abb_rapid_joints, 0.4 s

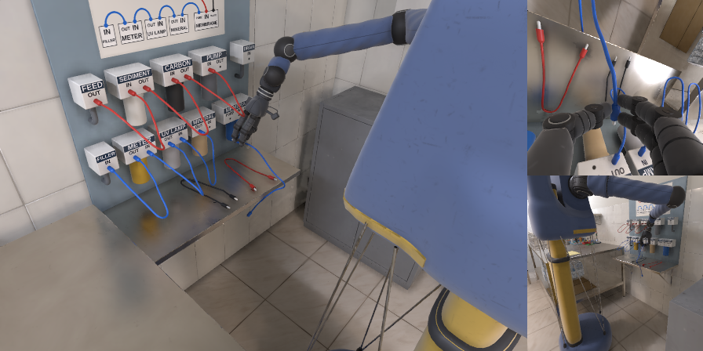R joints 74 44 -91 104 -53 -6 36, 764 -84 988, 14 45 -88, -33 86 39, 6, tips 0 -16 176, 15 12 178, -15 15 178. Torso joints 897. Base. Camera -124 678 1644, 58 -58 -57, -69 -73 4
MoveAbsJ [74.0,43.7,-91.4,103.8,-53.0,-6.2,36.2], vmax, fine, tool0;
g_MoveTo 6.3;
Set_thumb [0.0,-15.7,176.3];
Set_index [15.2,11.6,178.1];
Set_middle [-15.2,14.6,177.7];
Set_torso [896.8];
Set_base [0.0,0.0,0.0];

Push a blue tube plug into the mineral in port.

MoveAbsJ [73.8,38.3,-89.1,93.6,-52.0,-9.2,44.7], vmax, fine, tool0;
g_MoveTo 0.0;
Set_thumb [0.0,-1.1,170.3];
Set_index [15.2,-0.3,173.1];
Set_middle [-15.2,3.6,173.8];
Set_torso [895.6];
